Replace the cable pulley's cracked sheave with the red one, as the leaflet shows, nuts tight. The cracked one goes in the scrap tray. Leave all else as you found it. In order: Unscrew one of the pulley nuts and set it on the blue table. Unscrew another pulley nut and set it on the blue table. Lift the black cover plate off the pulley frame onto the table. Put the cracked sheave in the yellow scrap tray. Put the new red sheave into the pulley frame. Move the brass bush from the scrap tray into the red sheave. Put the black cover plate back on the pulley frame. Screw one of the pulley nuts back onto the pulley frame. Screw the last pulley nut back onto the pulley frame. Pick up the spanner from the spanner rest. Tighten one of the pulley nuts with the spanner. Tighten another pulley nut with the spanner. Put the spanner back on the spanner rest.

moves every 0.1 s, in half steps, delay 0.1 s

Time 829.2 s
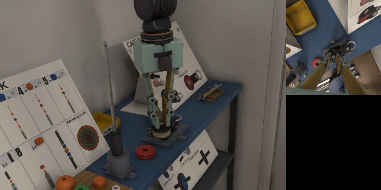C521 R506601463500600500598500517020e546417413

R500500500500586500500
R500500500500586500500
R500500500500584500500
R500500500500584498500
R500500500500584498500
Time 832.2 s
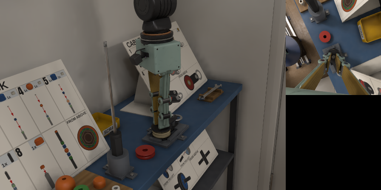C521 R506601463500600500472500596020e546417413

R500500500500570500480
R500500500500542500500
R500500500500516500500
R500500500500504500500
hold
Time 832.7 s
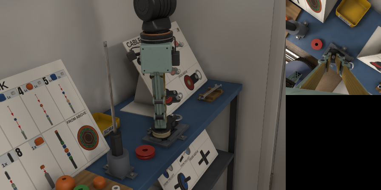C521 R506601463500600500513500599020e546417413

hold
hold
hold
hold
R500500500500466500500
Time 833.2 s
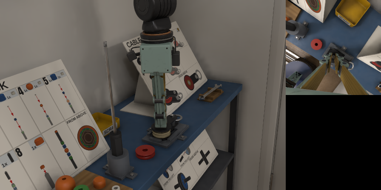C521 R506601463500600500514500599012e546417413

R500500500500432500500
R500500500500414500500
R500500500500416500500
R500500500500416500500
R500500500500416500500
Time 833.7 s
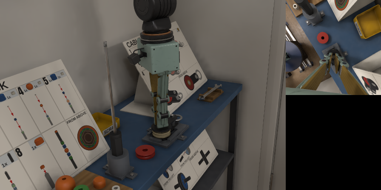C521 R506601463500600500454500589012e546417413

R500500500500414500500
R500500500500414500500
R500500500500416500500
R500500500500416500500
R500500500500416500500
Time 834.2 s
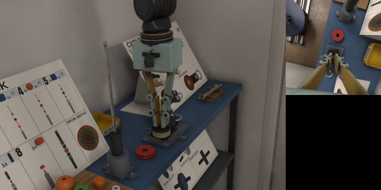C521 R506601463500600500405500532012e546417413

R500500500500414500500
R500500500500416500500
R500500500500416500500
R500500500500416500500
R500500500500414500500
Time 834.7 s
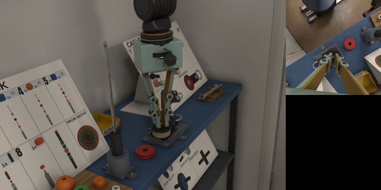C521 R506601463500600500406500465012e546417413

R500500500500414500500
R500500500500416500500
R500500500500416500500
R500500500500416500500
R500500500500414500500
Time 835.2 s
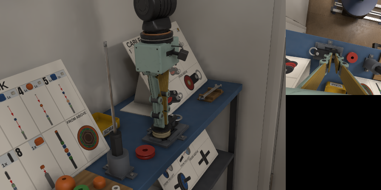C521 R506601463500600500464500407012e546417413

R500500500500416500500
R500500500500416500500
R500500500500416500500
R500500500500414500500
R500500500500414500500
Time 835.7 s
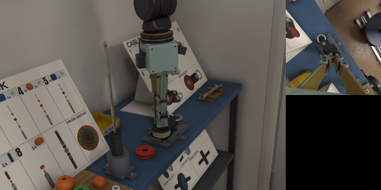C521 R506601463500600500531500405012e546417413

R500500500500416500500
R500500500500416500500
R500500500500416500500
R500500500500416500500
R500500500500414500500
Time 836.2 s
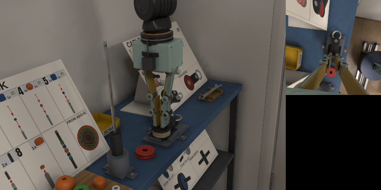C521 R506601463500600500588500453012e547417413

R500500500500414500500
R500500500500416500500
R500500500500416500500
R500500500500430500510
R500500500500458500508
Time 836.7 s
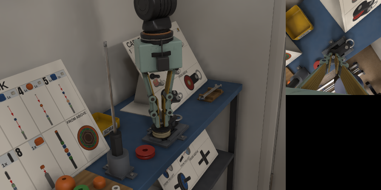C521 R506601463500600500594500534012e547417413

R500500500500482500500
hold
hold
hold
hold
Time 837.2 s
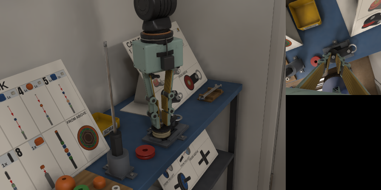C521 R506601463500600500589500546022e547417413

hold
hold
R500500500500534500500
R500500500500568500500
R500500500500584500500
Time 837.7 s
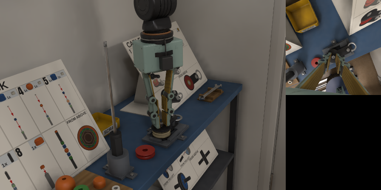C521 R506601463500600500595500532020e547417413

R500500500500584500500
R500500500500584500500
R500500500500584500500
R500500500500584500500
R500500500500584500500
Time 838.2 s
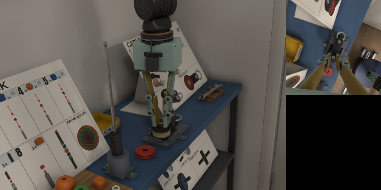C521 R506601463500600500587500451020e547417413

R500500500500584500500
R500500500500584500500
R500500500500584500500
R500500500500584500500
R500500500500584500500
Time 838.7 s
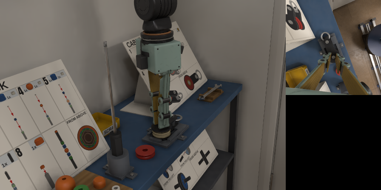C521 R506601463500600500537500407020e547417413

R500500500500584500500
R500500500498584500500
R498500500498584500500
R500500500500584500500
R500500500500584500500
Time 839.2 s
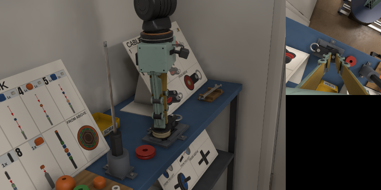C521 R506601463500600500463500407020e547417413

R500498500500584500500
R500500500500584500500
R500500500500584500500
R500500500500584500500
R500500500500584500500
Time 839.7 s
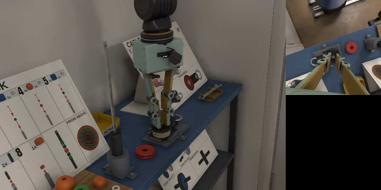C521 R506601463500600500406500465020e547417413

R500500500500582500500
R500500500500582500500
R500500500500584500500
R500500500500584500500
R500500500500584500500
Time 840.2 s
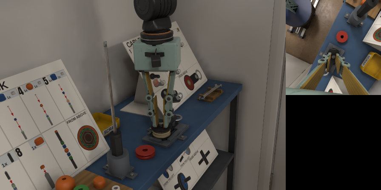C521 R506601463500600500405500532020e547417413

R500500500500584500500
R500500500500584500500
R500500500500584500500
R500500500500584500500
R498500500500584500500
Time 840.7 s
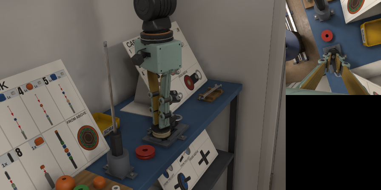C521 R506601463500600500453500588020e546417413

R498500500500584500500
R500500500500570500480
R500500500500540500500
R500500500500516500500
hold
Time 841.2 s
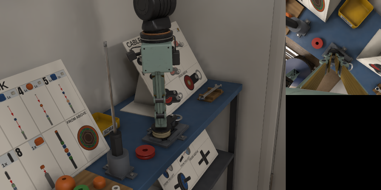C521 R506601463500600500508500600012e546417413

hold
hold
hold
R500500500500466500500
R500500500500432500500
R500500500500416500500
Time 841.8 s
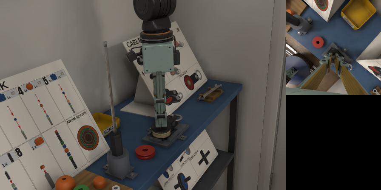C521 R506601463500600500493500600012e546417413

R500500500500416500500
R500500500500416500500
R500500500500416500500
R500500500500416500500
R500500500500416500500
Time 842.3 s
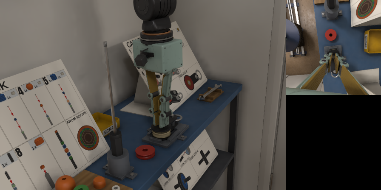C521 R506601463500600500426500568012e546417413

R500500500500416500500
R500500500500416500500
R500500500500416500500
R500500500500416500500
R500500500500416500500
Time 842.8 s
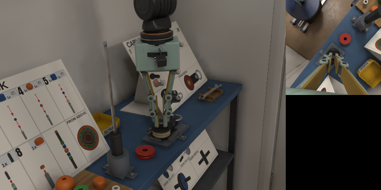C521 R506601463500600500400500498012e546417413

R500500500500416500500
R500500500500416500500
R500500500500416500500
R500500500500416500500
R500500500500416500500
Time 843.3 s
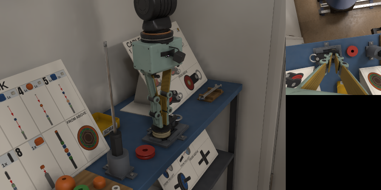C521 R506601463500600500434500425012e547417413

R500500500500416500500
R500500500500416500500
R500500500500416500500
R500500500500416500500
R500500500500416500500
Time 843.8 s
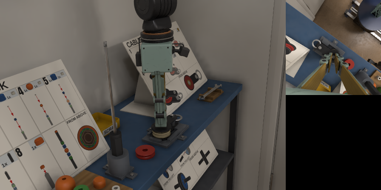C521 R506601463500600500497500400012e547417413

R500500500500416500500
R500500500500416500500
R500500500500416500500
R500500500500416500500
R500500500500418500500
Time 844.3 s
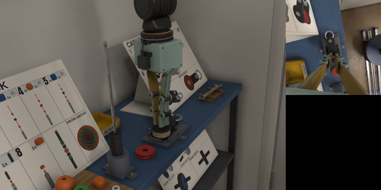C521 R506600463500600500572500430012e547417413

R500500500500416500500
R500500500500416500500
R500500500500416500500
R500500500500416500500
R500500500500414500500
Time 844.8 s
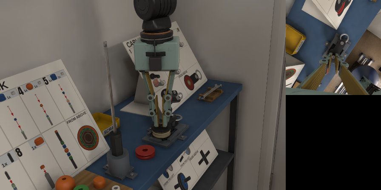C521 R506600463500600500600500499012e547417413

R500500500500414500500
R500500500500430500510
R500500500500460500508
R500500500500484500500
hold
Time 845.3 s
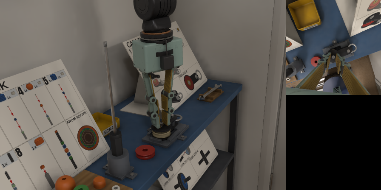C521 R506600463500600500589500546021e547417413

hold
hold
hold
R500500500500534500500
R500500500500568500500
R500500500500586500500
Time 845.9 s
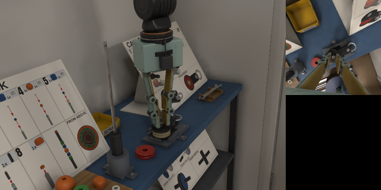C521 R506600463500600500597500526020e547417413

R500500500500586500500
R500500500500584500500
R500500500500584500500
R500500500500584500500
R500500500500584500500
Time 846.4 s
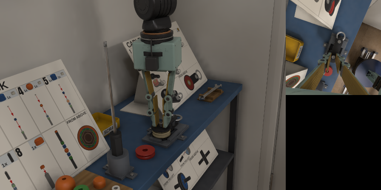C521 R506600463500600500587500451020e547417413

R500500500500586500500
R500500500500586500500
R500500500500584498500
R500500500500584498500
R498500500500584500500
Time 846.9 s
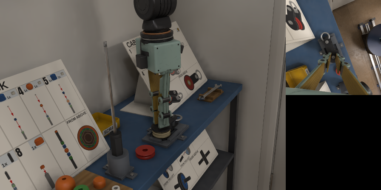C521 R506600463500600500529500404020e546417413

R500500500500584500500
R500500500500584500500
R500500500500586500500
R500500500500586500500
R500500500500584500500
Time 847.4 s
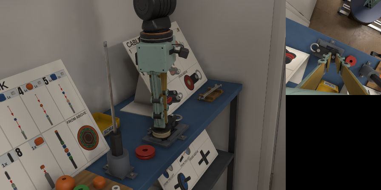C521 R506600463500600500455500411020e547417413

R500500500500584500500
R500500500500584500500
R500500500500584500500
R500500500500584500500
R500500500500584500500
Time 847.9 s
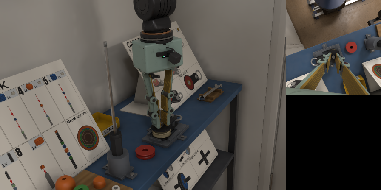C521 R506600463500600500406500467020e547417413

R500500500500584500500
R500500500500584500500
R500500500500584500500
R500500500500584500500
R500500500500584500500
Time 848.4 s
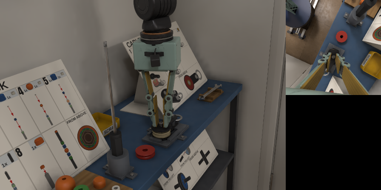C521 R506601463500600500409500541020e547417413

R500500500500584500500
R500500500500586500500
R500500500500586500500
R500500500500584500500
R500500500500584500500
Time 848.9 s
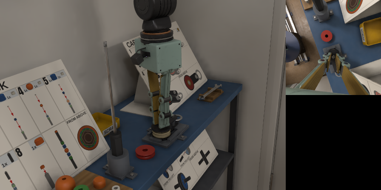C521 R506600463500600500456500590020e547417413

R500500500500584500500
R500500500500570500480
R500500500500542500500
R500500500500516500500
hold
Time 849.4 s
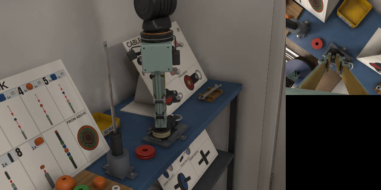C521 R506601463500600500511500599012e547417413

R500500500500500500500
hold
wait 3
R500500500500466500500
R500500500500432500500
R500498500500416500500
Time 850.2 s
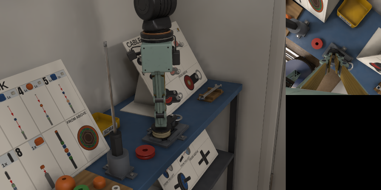C521 R506601463500600500503500600012e547417413

R500498500500416500500
R500498500500416500500
R500498500500416500500
R500498500500416500500
R500498500500416500500
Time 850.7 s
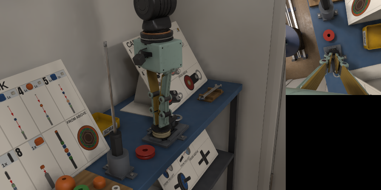C521 R506600463500600500434500575012e547417413

R500498500500416500500
R500500500500416500500
R500500500500416500500
R500500500500416500500
R500500500500416500500
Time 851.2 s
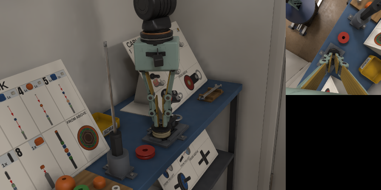C521 R506600463500600500400500509012e547417413

R500500500500416500500
R500500500500416500500
R500500500500416500500
R500500500500416500500
R500500500500416500500
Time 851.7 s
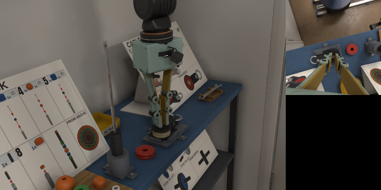C521 R506600463500600500422500438012e547417413

R500500500500416500500
R500500500500416500500
R500500500500416500500
R500500500500416500500
R500500500500416500500
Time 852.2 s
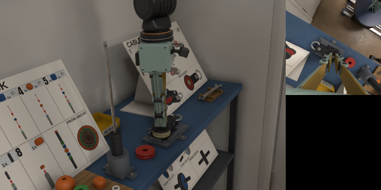C521 R506600463500600500486500401012e547417413

R500500500500416500500
R500500500500416500500
R500498500500416500500
R500498500500416500500
R500500500500416500500
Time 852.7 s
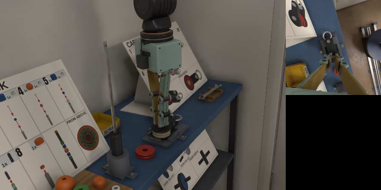C521 R506600463500600500564500423012e547417413

R500500500500422500500
R500494500500450500500
R500488500500480500500
R500490500
hold
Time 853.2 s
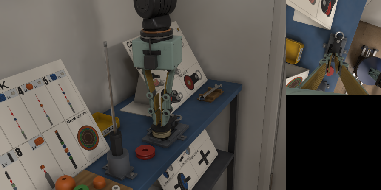C521 R506599463500600500591500459012e547416412

R500500500
hold
R498498500
R490488499500496500500
R474480498500488500500
R440482497500474500500
